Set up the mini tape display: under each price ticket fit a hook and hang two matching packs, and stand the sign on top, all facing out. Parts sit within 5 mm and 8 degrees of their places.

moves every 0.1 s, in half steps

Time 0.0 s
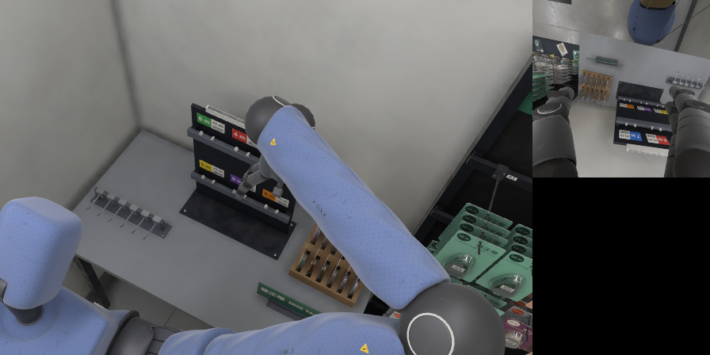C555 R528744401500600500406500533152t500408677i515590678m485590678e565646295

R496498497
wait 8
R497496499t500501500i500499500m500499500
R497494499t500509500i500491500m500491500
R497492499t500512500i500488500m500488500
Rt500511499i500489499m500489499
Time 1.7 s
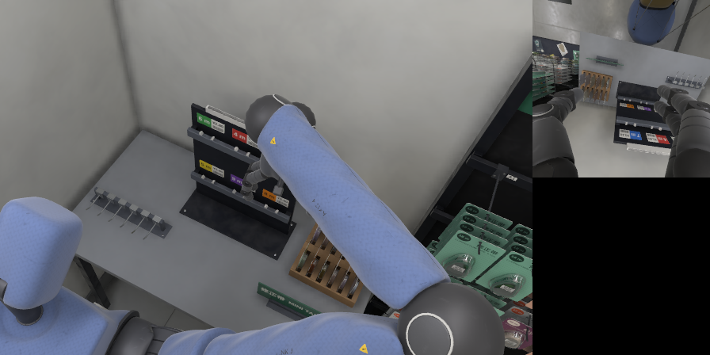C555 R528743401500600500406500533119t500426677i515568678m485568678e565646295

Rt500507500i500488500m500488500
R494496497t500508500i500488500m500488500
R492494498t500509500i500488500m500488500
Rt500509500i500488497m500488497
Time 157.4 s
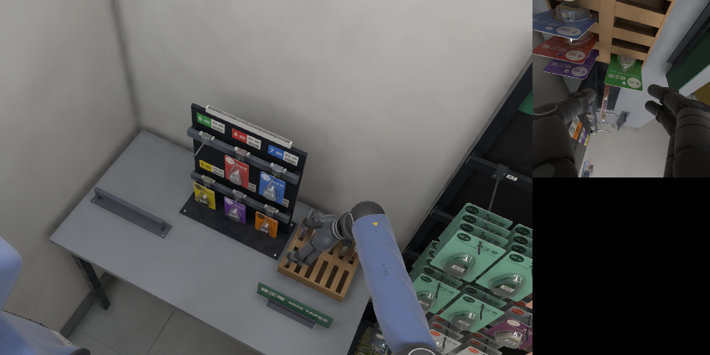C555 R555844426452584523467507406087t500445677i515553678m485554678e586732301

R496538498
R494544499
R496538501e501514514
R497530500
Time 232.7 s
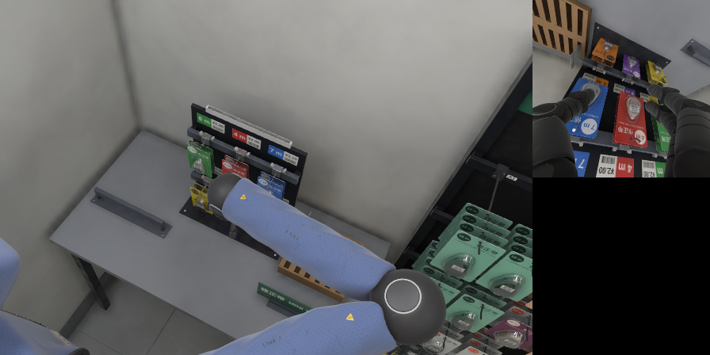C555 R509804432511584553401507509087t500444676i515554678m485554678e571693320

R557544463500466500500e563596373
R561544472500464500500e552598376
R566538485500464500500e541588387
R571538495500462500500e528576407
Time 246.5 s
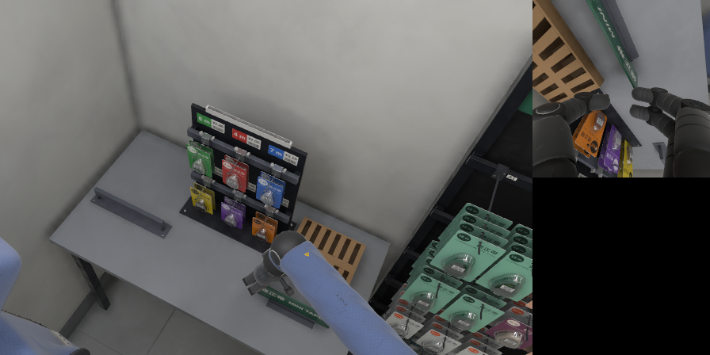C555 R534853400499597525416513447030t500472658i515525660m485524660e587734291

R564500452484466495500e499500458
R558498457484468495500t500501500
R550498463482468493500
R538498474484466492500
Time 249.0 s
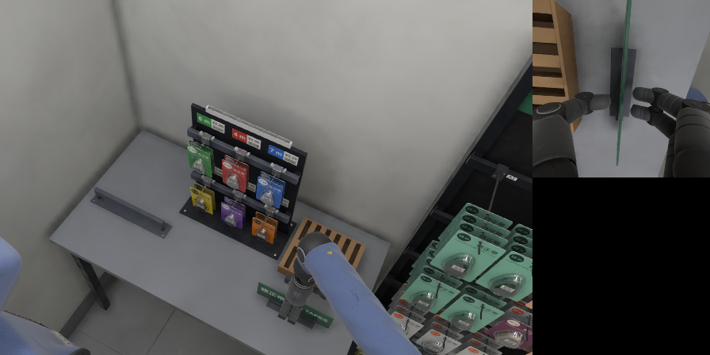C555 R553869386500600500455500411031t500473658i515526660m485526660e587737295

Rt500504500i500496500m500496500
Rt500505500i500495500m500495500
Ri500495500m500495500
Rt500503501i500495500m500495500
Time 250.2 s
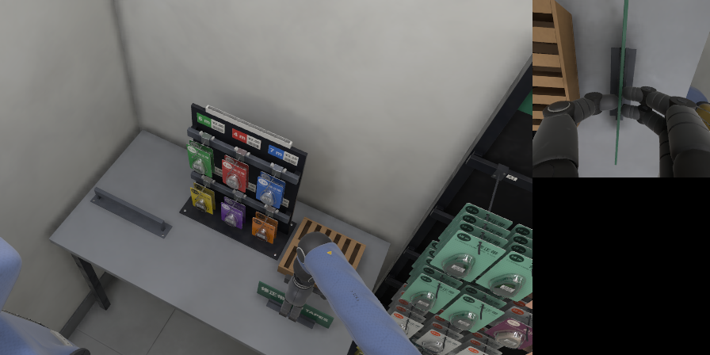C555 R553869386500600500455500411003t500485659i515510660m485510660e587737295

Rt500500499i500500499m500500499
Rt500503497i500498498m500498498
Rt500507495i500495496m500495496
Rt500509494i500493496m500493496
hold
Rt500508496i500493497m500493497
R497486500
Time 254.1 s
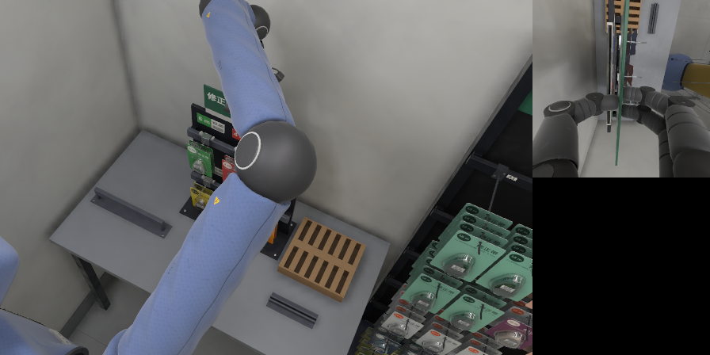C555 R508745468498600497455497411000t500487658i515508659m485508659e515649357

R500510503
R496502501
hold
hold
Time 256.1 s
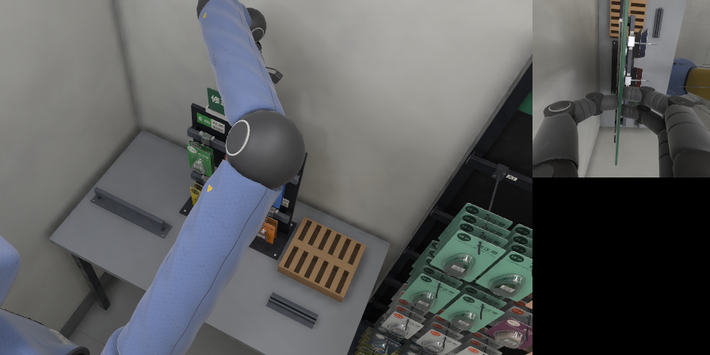C555 R510752474503600495455497411000t500487658i515508660m485508660e511652364

R491504502502500503500
R499510498502500506500
R503512498502500506500
R503512498504500505500
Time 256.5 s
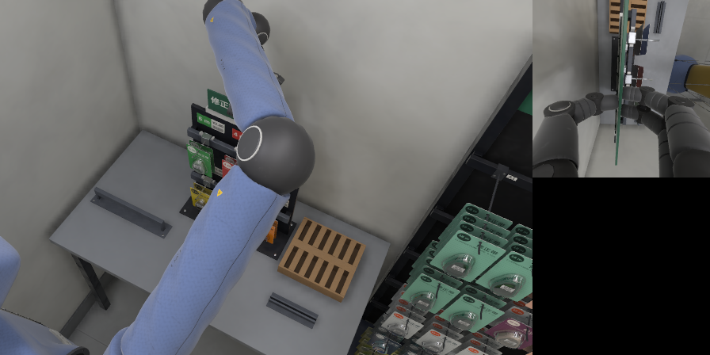C555 R510754474500600497455497411000t500487658i515508660m485508660e516654363

R499508496502500503500
R499504496
R496500498501500502500
hold
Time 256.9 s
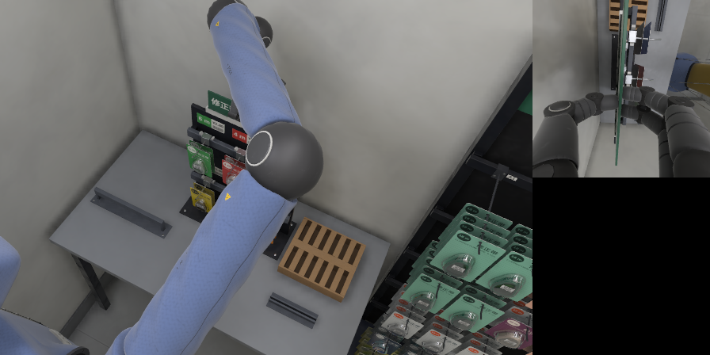C555 R510756473498600498455497411000t500487658i515508660m485508660e519656362

hold
Rt500506497i500495497m500495497
Rt500502499i500498499m500498499
Rt500499500i500501500m500501500
Rt500498500i500502500m500502500
Rt500497500i500503500m500503500
Rt500496500i500504500m500504500
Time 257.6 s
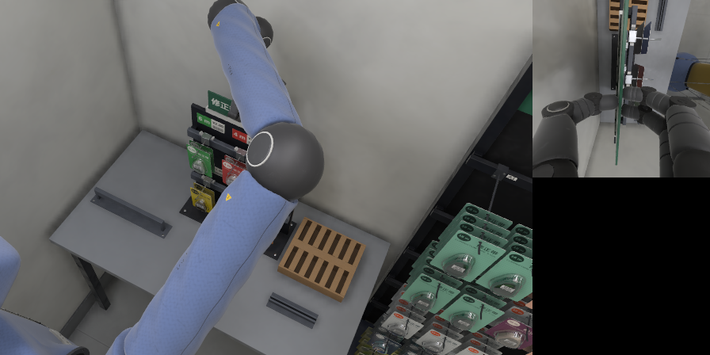C555 R510756473498600498455497411003t500485659i515510660m485510660e519656362

Rt500490500i500511500m500511500
Rt500494500
hold
hold
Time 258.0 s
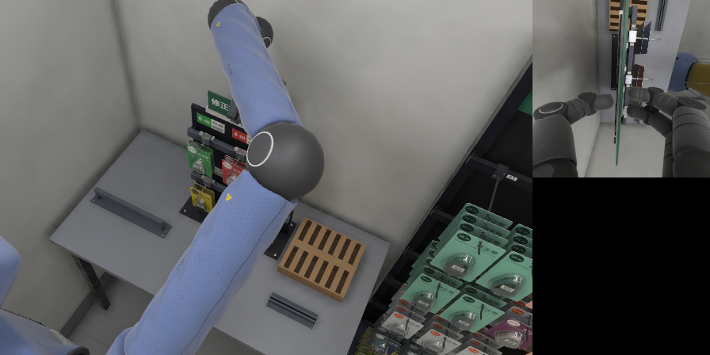C555 R510756473498600498455497411021t500477659i515520660m485520660e519656362

hold
hold
R497494500t500497500i500504500m500504500
R497482500t500488502i500512500m500512500
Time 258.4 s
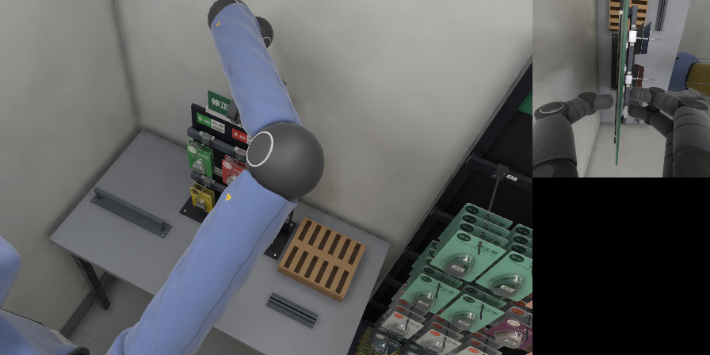C555 R511755473498600498455497411023t500476658i515522660m485522660e519656362

R496466498t500487502i500514502m500514502
R495450496t500490501m500510501
R494442492i500505501m500505501e469476498
R488448471
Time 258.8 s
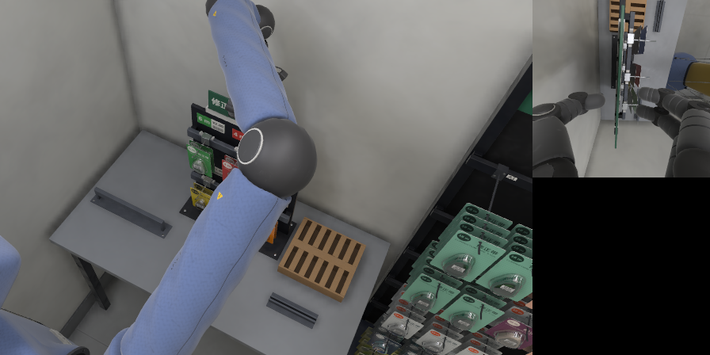C555 R510748473498600498455497411048t500464660i515535662m485534661e515651360

R482462446
R480474420
R475484404
R473488400e538484424
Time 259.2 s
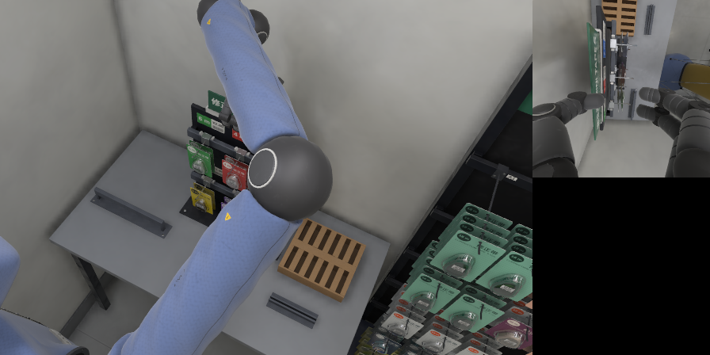C555 R507740457498600499455498411050t500463660i515535662m485535662e521646345

R472490409
R476492431
R485494456
R491498482
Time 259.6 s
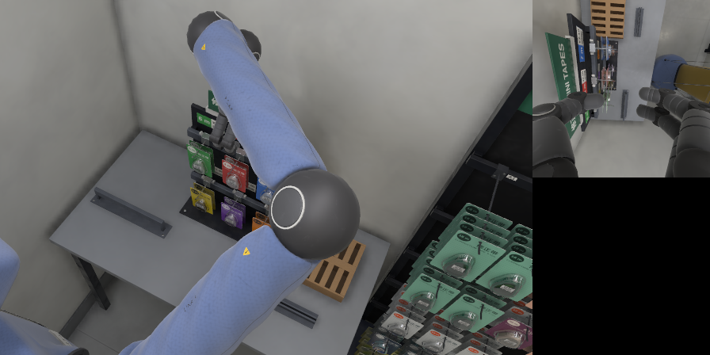C555 R503738441498600499455498411050t500463660i515536662m485535662e527644332

hold
R496498498
hold
hold
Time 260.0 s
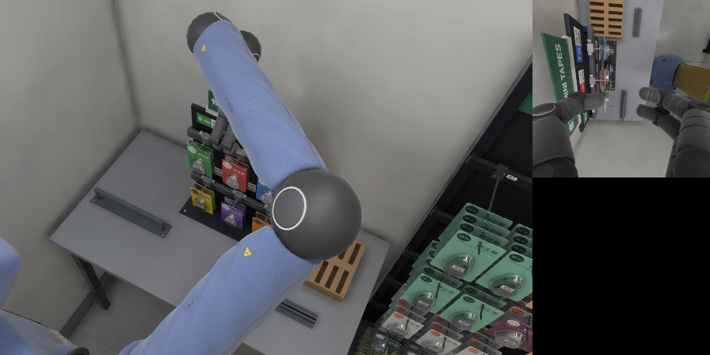C555 R502739441498600498455497411050t500463660i515536662m485535662e527644332

hold
hold
hold
hold
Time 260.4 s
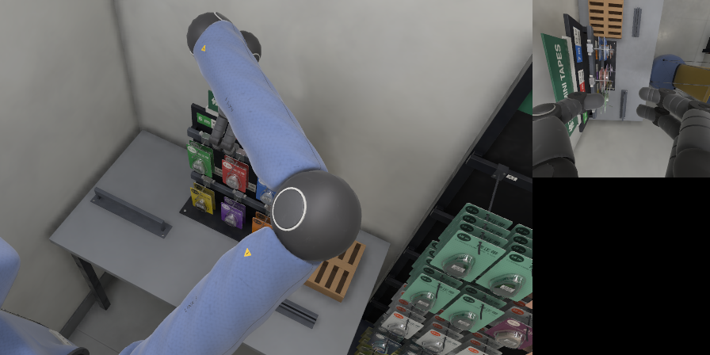C555 R503739441498600498455497411050t500463660i515536662m485535662e527644332

hold
hold
hold
hold
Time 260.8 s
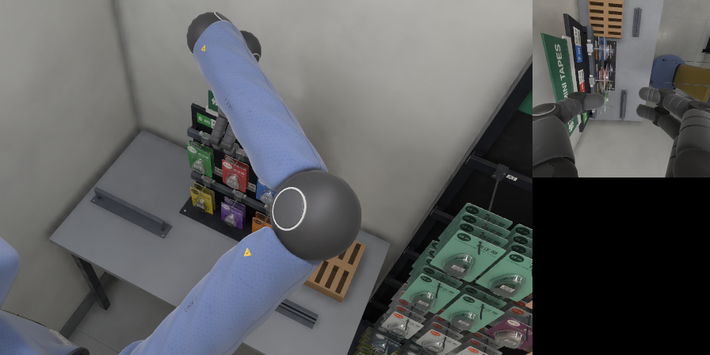C555 R502739441498600498455497411050t500463660i515536662m485535662e527644332

done
